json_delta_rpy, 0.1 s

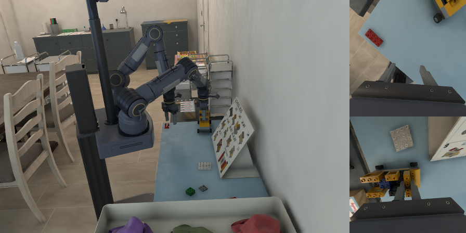R 549 82 100, 0 0 -100, -40 -91 0, 15. L 333 105 112, 0 0 -100, 35 -94 0, 66. Base. Camera -108 -1428 883, 26 87 -42, 94 -32 -7

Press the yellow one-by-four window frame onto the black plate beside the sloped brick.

{"right": {"position": {"x": 1.0, "y": -1.0, "z": -1.1}, "grip": 0.07}}
